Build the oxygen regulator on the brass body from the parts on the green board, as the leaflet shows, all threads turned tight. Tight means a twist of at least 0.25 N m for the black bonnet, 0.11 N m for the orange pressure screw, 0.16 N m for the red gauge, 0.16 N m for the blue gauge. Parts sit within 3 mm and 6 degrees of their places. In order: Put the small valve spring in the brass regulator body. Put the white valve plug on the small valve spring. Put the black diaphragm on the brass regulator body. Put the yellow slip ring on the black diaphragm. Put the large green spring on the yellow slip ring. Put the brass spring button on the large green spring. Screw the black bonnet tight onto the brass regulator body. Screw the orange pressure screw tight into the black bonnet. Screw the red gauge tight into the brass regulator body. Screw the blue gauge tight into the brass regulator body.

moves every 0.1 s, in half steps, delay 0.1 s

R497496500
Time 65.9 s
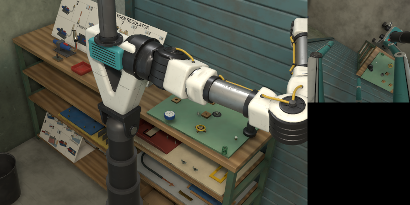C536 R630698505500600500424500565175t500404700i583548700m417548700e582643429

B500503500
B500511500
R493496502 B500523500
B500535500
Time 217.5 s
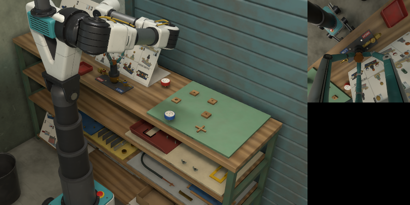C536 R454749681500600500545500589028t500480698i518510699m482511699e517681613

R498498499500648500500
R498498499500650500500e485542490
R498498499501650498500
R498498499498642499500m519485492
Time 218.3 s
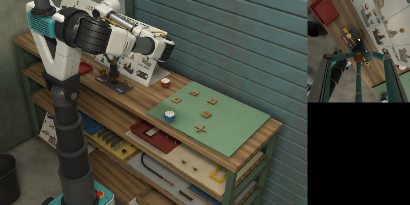C536 R454750681499600500596500473028t500479699i517510699m482510699e512693611

hold
Rm514490495
Rt500505499i493497498m507495498
Rt500500499i499500500m500500501
R496498499500496500500t500499500i501500500m499500500
R496498499500488500500t500499500i501501500m499500500
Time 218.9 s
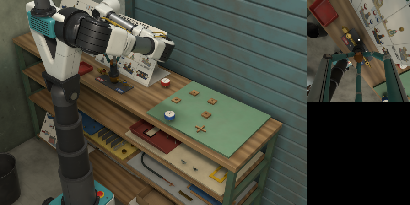C536 R454749681500600500596500471031t500478699i518511699m481511700e511694611

R497498500500460500500t500498500i501501499m498501499
R497498500500418500500t500497500i502501500m498501500e516468506
R497498500500382500500i502501500m497501500
R498498499501360498500i503501500m498501500
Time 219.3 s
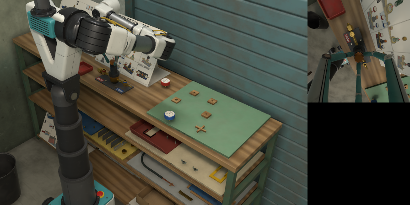C536 R454749681500600500600500491035t500475699i520512699m479512699e512692611

R498498499500354500500t500499500m498501500
R498498499500350500500m499501500e519452508
R498500499500350500500t500499500
R499498502500350500500
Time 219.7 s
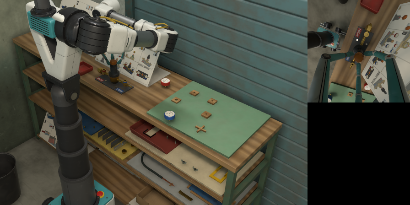C536 R454749680500600500568500573040t500474699i523513699m477513700e515684613

R497498500500350500500i501500500
R497498500500350500500
R497498500500350500500
R497500500500350500500e510458506
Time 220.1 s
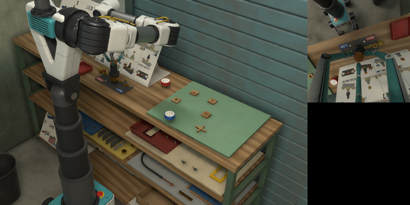C536 R454750680500600500490500599041t500473699i524513699m477513700e517678614

R497498500500350500500
R496498499498350499500
R496498499498350499500
R497498500500350500500
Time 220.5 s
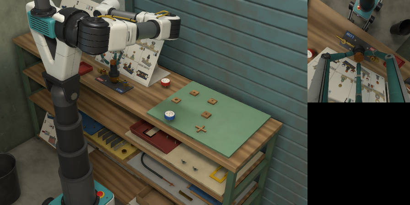C536 R454750681500600500418500557041t500473699i524513699m477513700e518671615

R498498499500350500500
R498498499500350500500
R497498500500350500500
R496498499500350500500e499472507
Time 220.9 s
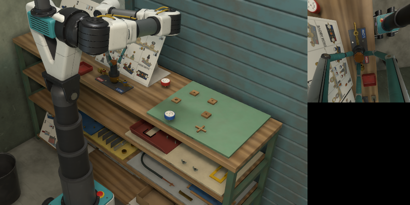C536 R454750680500600500403500476041t500473699i524513699m477513700e519667616

R497498500500350500500
R497498500500350500500
R497498500500350500500
R497498500500350500500e502472504
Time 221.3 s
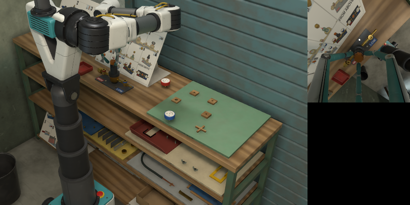C536 R454750680500600500454500411041t500473699i524513699m477513700e519663617

R497498500500374500500
R498498499500420500500
hold
hold
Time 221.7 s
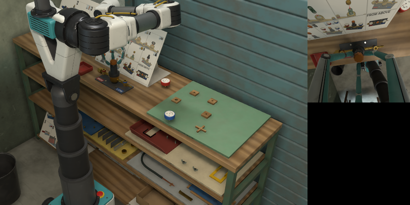C536 R454750680500600500517500401041t500473699i524513699m477513700e519659618

hold
hold
Rt500502500i498499500m503499500
Rt500504500i496498500m505498500
hold
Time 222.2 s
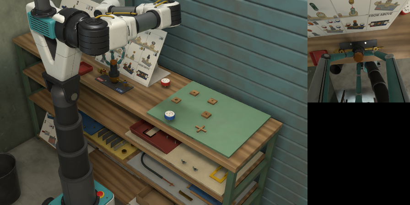C536 R454749680500600500519500402038t500474699i523513699m478513700e519659618

R497498500500502500500t500504500i496498500m504497500
R497498500500506500500t500504501i496498501m504497500
R497498500501516498500t500499501m500499500
R497500500501554498500t500503499i496498499m505497498
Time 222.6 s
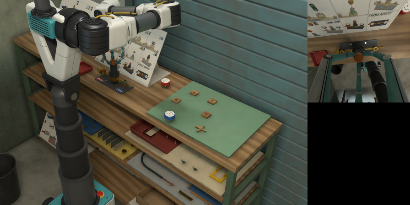C536 R454749680500600500517500402031t500478700i519511700m481511700e519659618

R497500500500594500500t500510496i489494495m513492495
R497500500500626500500t500512496i486492494m516490494
R497498500500638500500i485493495
R496498499498644499500i484493495m516488494e498522496
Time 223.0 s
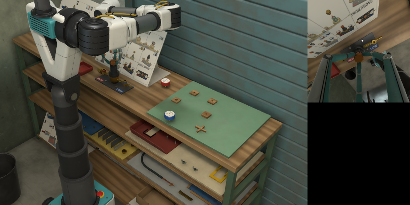C536 R454750681500600500466500406029t500479699i518509699m482512699e519661617

R497498500500644500500t500512496i482492494m518487493
R497498500500646500500t500514496i480491493m520486492
R497498500500646500500i479490493m521486492
R497498500500646500500e497524497
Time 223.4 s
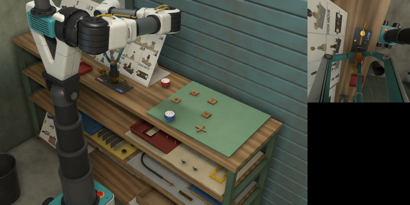C536 R454750680500600500408500461028t500480699i518510699m483512699e519665616

R497498500498644499500
R497498500498644499500
R497498500500644500500
R497498500501646498500
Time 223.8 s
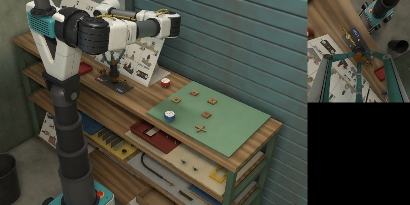C536 R454750680500600500409500541028t500480699i518509699m483512699e519669616

R497498500501646498500i478491492m520485492e498526493
R497498500500646500500
R497498500500646500500
R498498499500646500500
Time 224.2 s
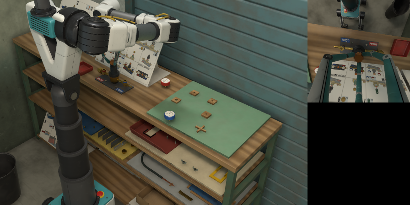C536 R454750681500600500468500595028t500479699i518509699m483511699e518674615

R498498499500646500500
R498498499500644500500
R498498499500642500500e490534494
R497498500498626499500i478492492
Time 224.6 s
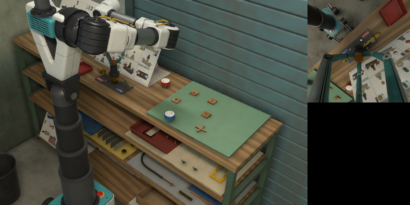C536 R454750681500600500548500588028t500479699i518509699m483511699e517681613

R497498500498608499500
R497498500500586500500
R498498499500568500500t500513496i480495493m517486492
R498498499501554498500t500514496i477495493m518483492
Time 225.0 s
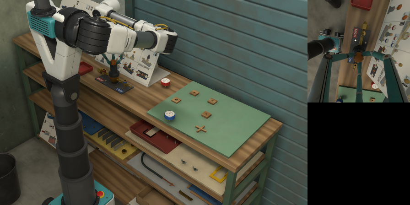C536 R454750681500600500589500545028t500479699i519508699m484512699e515686613

R497498500500544500500i476495492
R497498500500528500500
R497498500500516500500m517482492
hold
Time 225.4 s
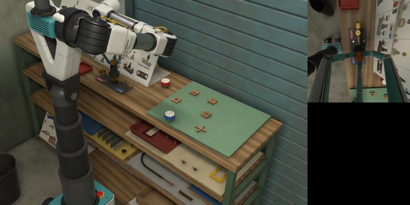C536 R454750680500600500597500524028t500479699i519508699m485513699e514688612

Ri475497492m515481492
hold
Ri475498492m514480492
Rt500507498i487499497m508490497
Rt500499500i500499500m501500500
Ri501500500m499500500
Rt500499500i501501500m498500500
Rt500499500i501502500m498500500
Rt500498500i502502500m498501500
Rt500496500i503502500m497501500
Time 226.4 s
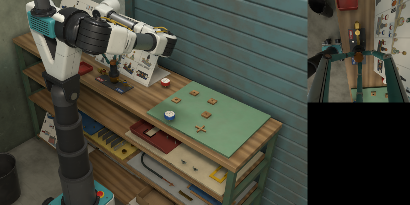C536 R454750681500600500597500522033t500477699i522508699m483515699e514689612

Rt500498500i502502500m497501500
Rt500499500i501503500m496500500
Rt500499500i500503500m497499500
Rm498498500
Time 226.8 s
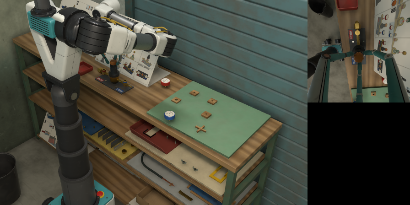C536 R454750681500600500597500522039t500474699i524511699m480516699e514689612

Rm499499500
Rm499499500
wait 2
R497480500500498500500t500494500i505504500m494503500
R498460499500492500500t500490500i508506500m491505500
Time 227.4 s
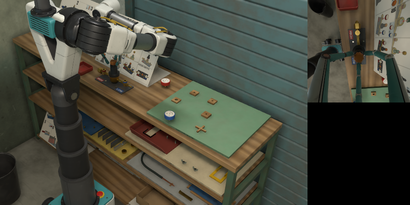C536 R454750680500600500597500522042t500472699i524513699m476514699e514689612

R503440497500462500500e521446510
R509434492500428500500e536410510
R522442487500398500500i501500500e544410498
R537456479500384500500
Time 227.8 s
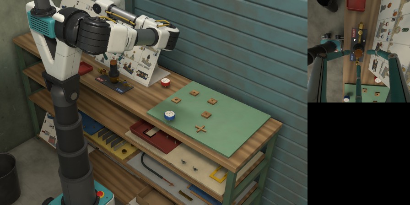C536 R455741680500600500589500546061t500463699i532519699m468518699e516681613

R554482467498378499500
R568502460500376500500
R579518457500374500500
R584524453500374500500
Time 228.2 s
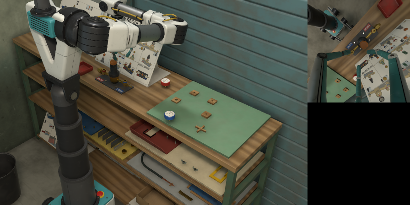C536 R465738675500600500540500592061t500463699i532518699m468518699e525672608

R585530452498374499500
R585530452498374499500e552482423
R586530455498374499500e545486425
R587530459500374500500e540496421
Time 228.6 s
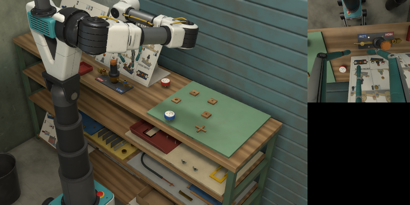C536 R479743667500600500469500595061t500463699i532518699m468518699e534671596

R587530466500374500500
R584530475500376500500
R583528486498376499500
R581526498498374499500
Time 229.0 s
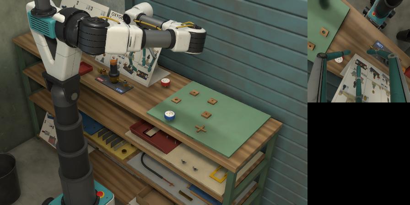C536 R494748662499600500415499552061t500463699i532518699m468518699e540670584

R580526510500374500500
R580524520501374498500e508482488
R578524532501374498500
R574524542501374498500
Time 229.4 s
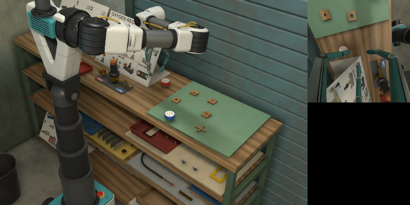C536 R506753663499600500400499492061t500463699i532518699m468518699e542667580

R569528548501376498500
R561534549500380500500
R541542535501400498500
R520550520501426498500
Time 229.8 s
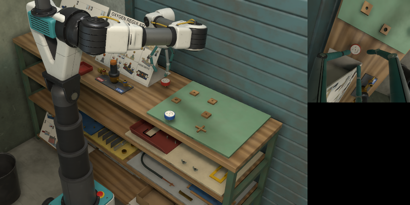C536 R520758671499600499435499424061t500463699i532518699m468518699e541666583

R505548507501456498500
R500536503
R497522500
hold
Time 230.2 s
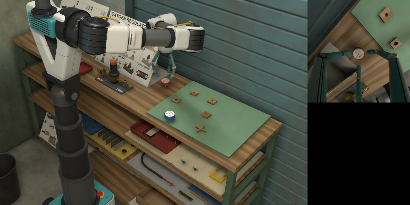C536 R521766673500600499456499410061t500463699i532518699m468518699e539669586

hold
hold
hold
R499510502e499502502
R499524502e496508505
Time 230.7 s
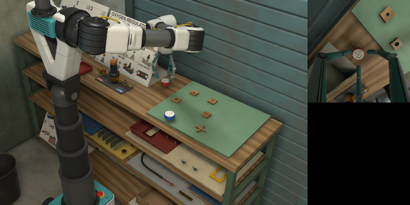C536 R521767673500600500456500410061t500463699i532518699m468518699e539670586

R499534502e495514503
R498536499e495518503
R498530499
R498522499
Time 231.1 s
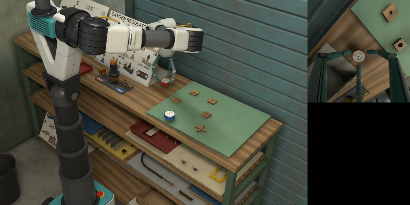C536 R522772673500600500457500410061t500463699i532518699m468518699e538672587

hold
hold
hold
hold
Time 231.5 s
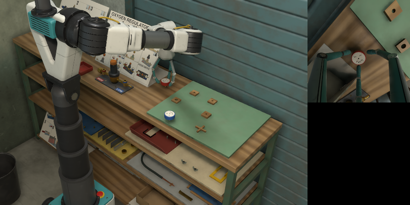C536 R522775673500600500456500410061t500463699i532518699m468518699e538673587

Rt500504500i496498500m504498500
hold
R497498500t500504500i496498500m504498500
Rt500504500i496498500m504497500
Rt500504500i496497500m504497500
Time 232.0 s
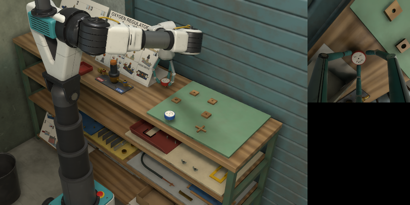C536 R522775673500600500456500410053t500467699i528517699m471517700e538673587

Rt500504500i496497500m504497500
Rt500504500i496497500m501500500
Rt500502500i496498499m504498499
Rt500506498i491495497m510494497
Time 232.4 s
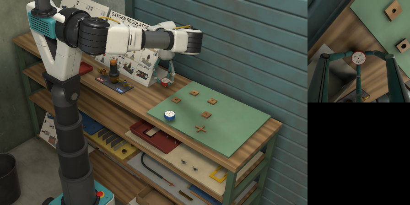C536 R522775673500600500456500410046t500471699i525514700m474515700e538673587

Rt500510497i486492495m515491495
R496488499i486492496
R494468500t500510498m514492496
R490440499
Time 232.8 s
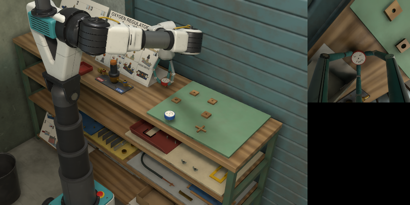C536 R522774673500600500456500410044t500471699i524514699m475514699e538673587

R483412496
R467402480500494500500
R446408452500486500500
R425428428500478500500e524462453
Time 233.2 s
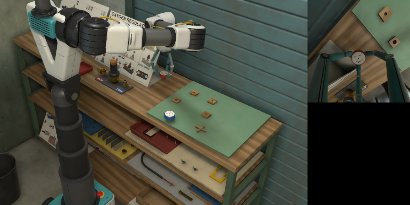C536 R518761671500600500458500409044t500471699i524514699m475514699e540668585

R409448415500472500500
R396456422497470500500
R384458439497466500500
R377454469499466502500
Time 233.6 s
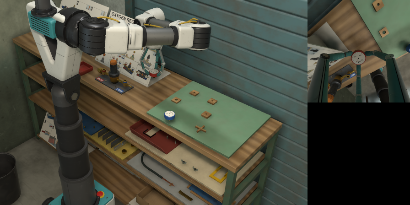C536 R504752659500600501472501404043t500471699i524514699m475514699e543663578

R374450500499466502500
R378448530499468502500
R384448553497470500500e458476598
R388448570499470502500e448472608
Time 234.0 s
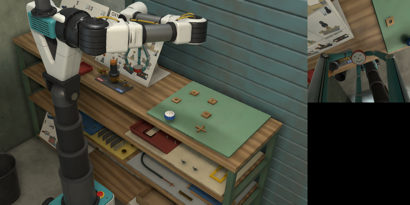C536 R484745659500600500491500400043t500471699i524514699m475514699e541661586

R393448580500472500500
R393452583500472500500
R395454584500472500500
R392464584500470500500
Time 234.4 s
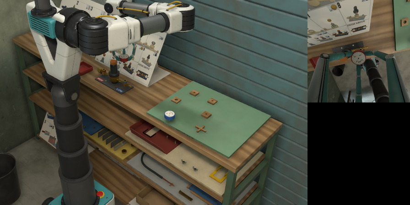C536 R467737672500600500507500400043t500471699i524514699m475514699e531656604

R392482584502468501500
R396510582502464501500
R404544576502462501500
R420576563502462501500
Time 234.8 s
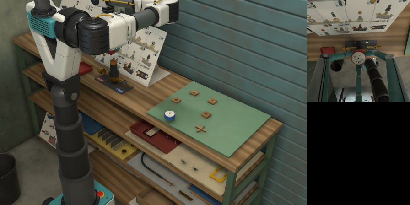C536 R450735686500600499526499403043t500471699i524514699m475514699e517655620

R439600548503464500500e433550542
R459606530503470500500
R474598518503476500500
R485576508
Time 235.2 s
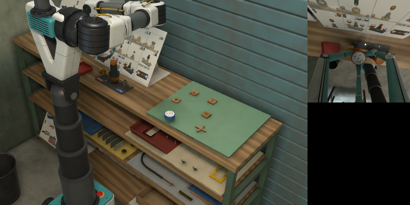C536 R440751694500600499544499410043t500471699i524514699m475514699e504663629

R492550504503492500500
R496528502
R497512500
hold
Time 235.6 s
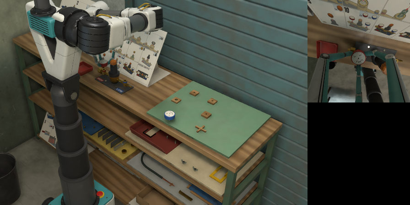C536 R439760695500600500549500413043t500471699i524514699m475514699e501668629

hold
hold
Ri488491497
hold
hold
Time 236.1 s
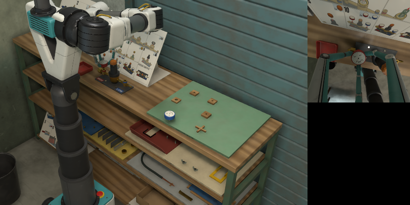C536 R439760695500600500549500413044t500471699i524514699m475514699e501669629

R498498499i487492496m512491497
hold
hold
R498502499
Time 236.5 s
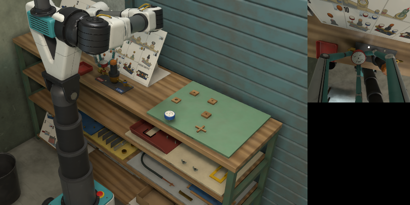C536 R439760695500600500549500413044t500471699i524513699m475514699e502669629

R497506497498500499500
R497510497
R497512497
R498512499
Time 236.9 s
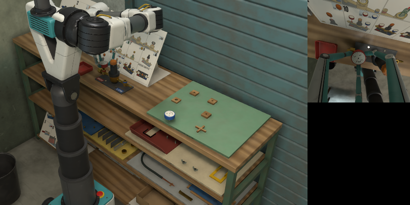C536 R439761694500600500549500413044t500471699i524513699m475513699e501669629

R498510499
hold
hold
hold
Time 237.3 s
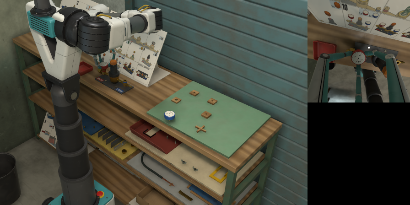C536 R439763694500600500549500413044t500471699i524513699m475513699e501670629

R497502500495546493500t500513497i484491495m515491495
R493502502492594485500m516490495
R493502502491630479500t500514497e448510527
R493502502494644476500t500513497i484490495
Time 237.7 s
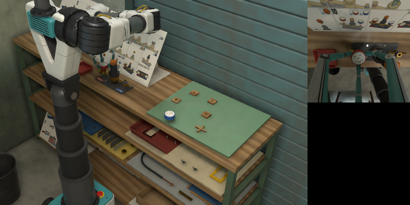C536 R439763694504600497521496402043t500471699i524513699m476514699e499671630

R494502500500648479500m516489495
R496502499506650481500i483490494
R497502497510650482500
R497502497511650483500
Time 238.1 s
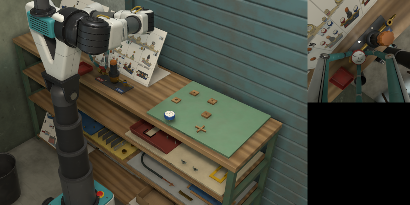C536 R439763695509599491442498419043t500471699i525513700m477514699e492673633

R497502497513650485500i482491494m514489496e488526498
R498502499514650483500
R498502499514650483500
R498502499513650485500e491524495
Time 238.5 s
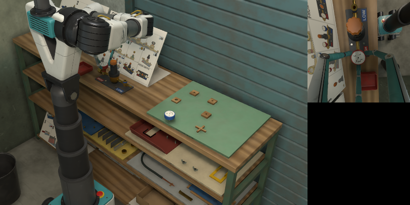C536 R439763695509599491401508489043t500470699i524512699m476513698e491678632

R498502499513650485500i483493495m513490497
R500502500513650485500
R501502498514650483500
R501502498514650483500
